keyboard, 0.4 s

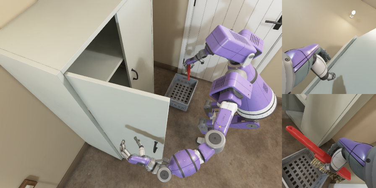R 395 1437 1217, 1 100 4, -99 0 10, 30, tips 16 23 124, 21 68 125, 4 68 125, -12 66 122. L -119 863 273, -40 -3 92, 86 34 38, 50, tips 15 -14 124, 21 -79 125, 4 -80 125, -12 -80 122. Camera 1992, -6 84 54, 100 7 0

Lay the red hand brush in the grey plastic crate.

R> f11 x15 L> f11 x1
